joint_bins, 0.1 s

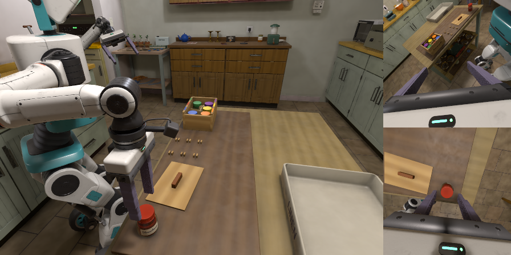R joints 90 139 -87 104 -89 93 16, 62 -647 118, 0 0 -100, -77 -63 0, 68. L joints 58 61 -27 109 -62 87 -52, 421 181 297, 9 -76 -65, -97 7 -22, 128. Torso joints 313. Base. Camera -61 -994 503, 55 69 -48, 77 -63 -2

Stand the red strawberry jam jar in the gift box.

129 128 125 128 127 126 129 135 128 128 128 128 128 128 128 255 128 128 128 128
